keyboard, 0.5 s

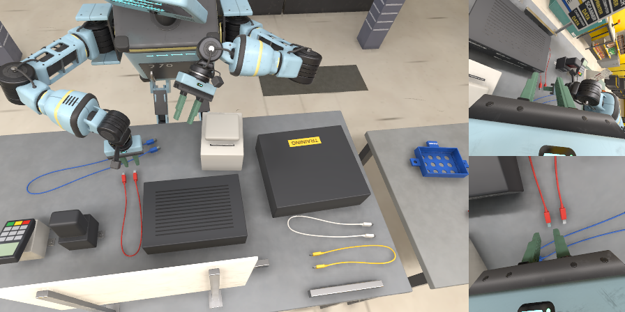R -310 927 528, 0 100 0, -97 0 -23, 26. L -115 720 566, -34 63 -70, -82 -57 -11, 34. Base. Camera 1012, 4 85 52, 100 -5 0

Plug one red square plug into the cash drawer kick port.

R> a5 f57 s3 e1
